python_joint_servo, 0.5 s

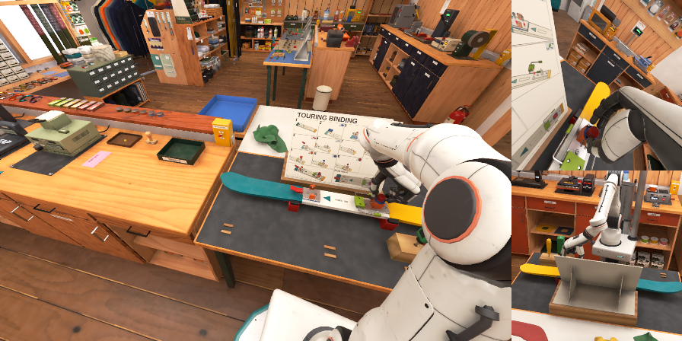R joints -2 12 105 -63 76 80, 594 -111 139, -1 0 -100, 16 -99 0, 31, tips 21 40 176, 33 92 177, 9 93 177, -14 58 93, -30 56 83. Torso joints 472. Base. Camera 17 186 700, 66 25 -70, 36 -93 0
arm.servo_j([-0.032, 0.214, 1.841, -1.092, 1.327, 1.400])
arm.gripper.move(0.031)
arm.move_thumb(0.021, 0.040, 0.176)
arm.move_index(0.033, 0.092, 0.177)
arm.move_middle(0.009, 0.093, 0.177)
arm.move_ring(-0.014, 0.058, 0.093)
arm.move_little(-0.030, 0.056, 0.083)
torso.move(0.472)
base.move(0.000, 0.000, 0.000)

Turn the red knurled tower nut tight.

arm.servo_j([0.118, 0.005, 2.093, -0.769, 0.639, 0.799])
arm.move_ring(-0.014, 0.057, 0.094)
arm.move_little(-0.030, 0.056, 0.084)
